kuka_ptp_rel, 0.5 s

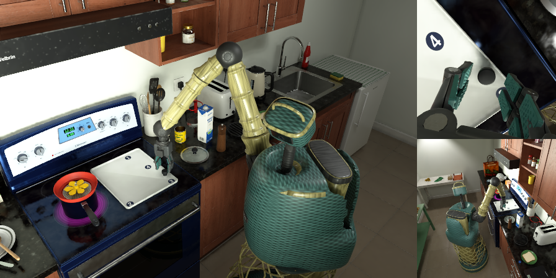R joints 167 18 -17 128 -23 -36 114, 520 -426 65, 0 0 -100, -89 45 0, 56. Torso joints 562. Base. Camera 581 1020 1224, -16 -81 -57, -98 18 2

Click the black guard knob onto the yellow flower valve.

PTP_REL {A1 -2.57, A2 0.48, A3 -0.10, A4 0.67, A5 -0.98, A6 3.25, A7 0.75}
